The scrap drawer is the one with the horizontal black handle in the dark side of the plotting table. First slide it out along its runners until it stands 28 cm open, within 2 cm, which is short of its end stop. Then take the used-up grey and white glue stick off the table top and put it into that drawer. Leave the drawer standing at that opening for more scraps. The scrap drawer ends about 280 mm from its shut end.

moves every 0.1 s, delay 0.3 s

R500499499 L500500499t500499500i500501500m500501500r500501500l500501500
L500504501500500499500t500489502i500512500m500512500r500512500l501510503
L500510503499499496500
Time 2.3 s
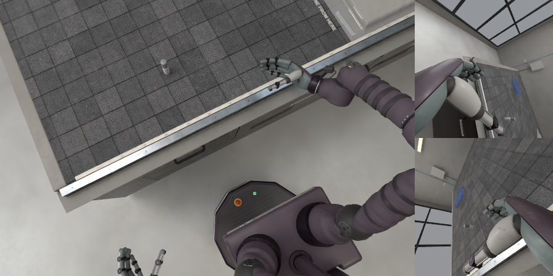C579 R549716356401505489493543590114t515476637i521609641m504609641r487610636l472611618e635650272 L451699212495509599593463508114t515524637i521391641m504391641r487390636l472389618e555642175

L500524508497499491500t500483502i500512500m500512500r500512500l500515501
L499539513496498486500t500486500i500512500m500512500r500512500l500512500
L499553519494498481500t500488500i500512500m500512500r500512500l500510499
L499562522493497478500t500490500i500512500m500512500r500512500l500511500
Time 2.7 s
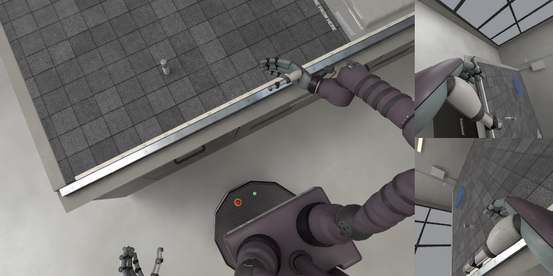C579 R549716355401505489493543590114t515476637i521609641m504609641r487610636l472611618e635650272 L451701212495510599592461509097t515514639i521402641m504402640r487401636l473399621e555641175

L500566524492496477500t500489500i500512500m500512500r500512500l500512500e457494505
L500567525492496477500t500489500i500512500m500512500r500512500l500512500e450496504
L500567526492496476500t500492500i500511500m500512500r500511500l500505500e444499503
L501567527492496476500t500495500i500505500m500505500r500505500l500505500
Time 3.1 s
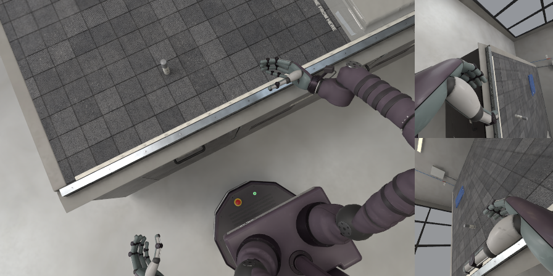C579 R549716355401505489493543590114t515476637i521609641m504609641r487610636l472611618e635649272 L451723220495518598578439515063t515497640i521418641m504418641r488417636l473417621e542639175

L502566528492496476500t500503500i500501500m500501500r500504500
L503565529492497476500t500496500i500506499m500503499
L504565530492497476500t500499500i500502500m500502500
L506564532492496477500t500497500l500501500
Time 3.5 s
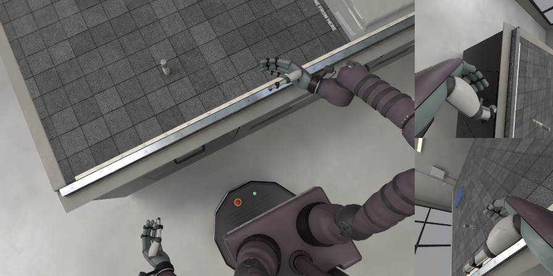C579 R549716356401505490493543590114t515476637i521609641m504609641r487610636l472611618e635649272 L451747230498527596556421524046t515489640i521428641m504428641r488427636l473425621e521640175

L508562535492496477500t500497499i500501500m500501500
L512559539492496477500t500499500i500499500m500499500
L515555543492496476500m500499500
L519552547492496476500m500499500
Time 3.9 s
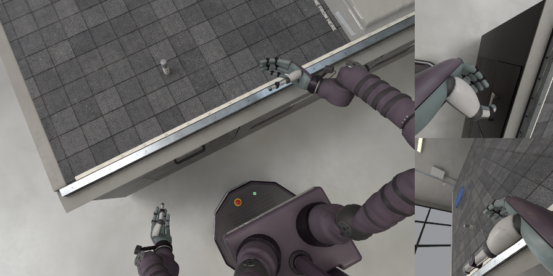C579 R549716356401506490493543590114t515476637i521609641m504609641r487610636l472611618e635649272 L453771241504535594530410533041t515487640i521430641m504430640r488429636l473426621e495647175

L520548549492496477500
L520545550492496477500
L518538548493496479500
L515530543494497482500
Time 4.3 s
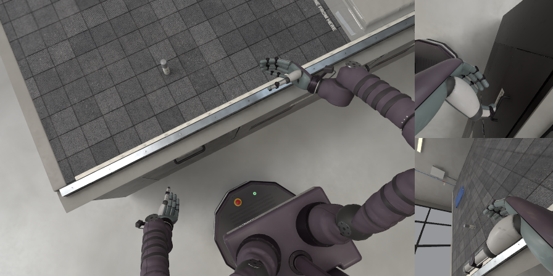C579 R549716356401506490493543590114t515476637i521609641m504609641r487610636l472611618e635649272 L457788255511540591505408540042t515486640i521430641m504429640r488429636l473426621e480656183

L511521534495497487500
L507513523496498491500
L504507513498499495500
hold
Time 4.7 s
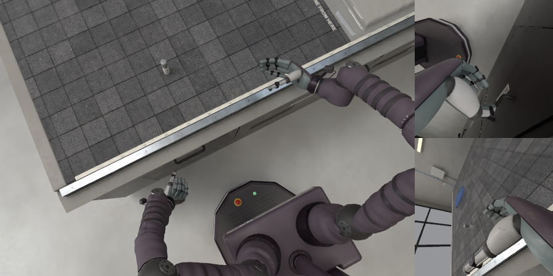C579 R549716356401506490493543590114t515476637i521609641m504609641r487610636l472611618e636649272 L463801271518543588481413546042t515486640i521430641m504429640r488429636l473426621e469668203

L501500501500500499500
hold
hold
hold
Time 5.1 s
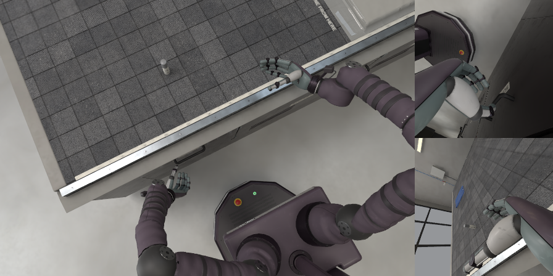C579 R549716355401505489493543590114t515476637i521609641m504609641r487610636l472611618e636649271 L465804276519544588475416548042t515486640i521430641m504429640r488429636l473426621e468672210

hold
hold
L500498499
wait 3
L502503506t500495500i500505500m500505500r500505500l500505500
L504506513
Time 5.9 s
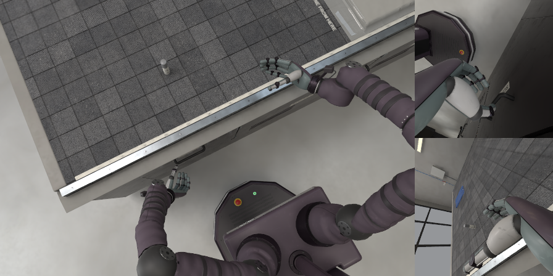C579 R549716356401505489493543590114t515476637i521609641m504609641r487610636l472611618e636649272 L465803276519544588475416548042t515486640i521430641m504429640r488429636l473426621e468672210

L506511522t500495500i500505500m500505500r500505500l500505500
L507512525t500495500i500505500m500505500r500505500l500505500
L507513524i500505500m500505500r500505500l500505500
L506510521t500496500i500505500m500505500r500505500l500505500
L504507515t500495500i500505500m500505500r500505500l500505500
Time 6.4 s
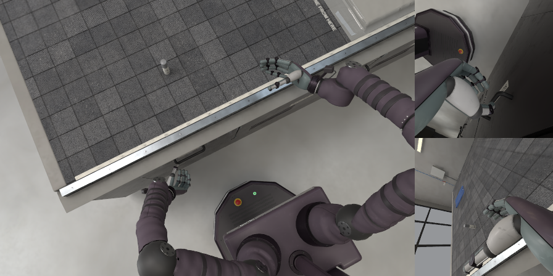C579 R549716356401506489493543590114t515476637i521609641m504609641r487610636l472611618e636649272 L465805280519544588475416548032t515482640i521435641m504434640r488434636l473431621e467674213

L503504510t500495500i500505500m500505500r500505500l500505500
Lt500495500i500505500m500505500r500505500l500505500
Lt500495500i500505500m500505500r500505500l500505500
Lt499495500i500505500m500505500r500505500l500505500
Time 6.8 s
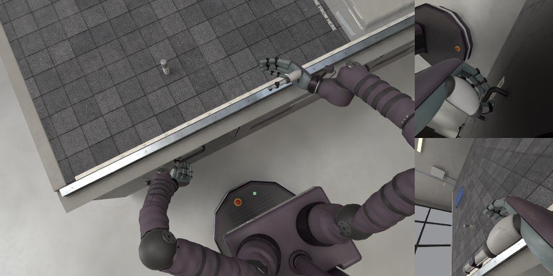C579 R549716356401505489493543590114t515476637i521609641m504609641r487610636l472611618e636649272 L467809288520544588475416548021t515477640i521441641m504440640r488440636l473437621e467678219

Lt499495500i500505500m500500499r500505500l500505500
Lt500495500i500505500m500499500r500505500l500505500
Lt500499499i500501499m500501499r500505500l500505500
Lt501487496i499507497m500506498
